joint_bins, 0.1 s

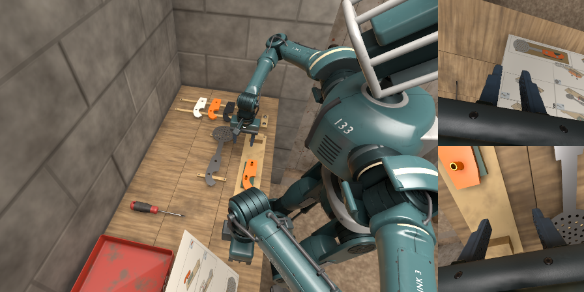R joints 67 65 -95 129 -113 77 -11, 312 -241 72, -1 0 -100, 98 -21 -1, 60. L joints 118 68 -114 128 99 -85 49, 350 270 240, 1 0 -100, 15 99 0, 26. Torso joints 438. Base. Camera 399 502 878, 1 -66 -75, -100 -3 1

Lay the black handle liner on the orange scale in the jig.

128 139 129 122 132 123 111 138 128 128 128 128 128 128 128 60 128 128 128 128
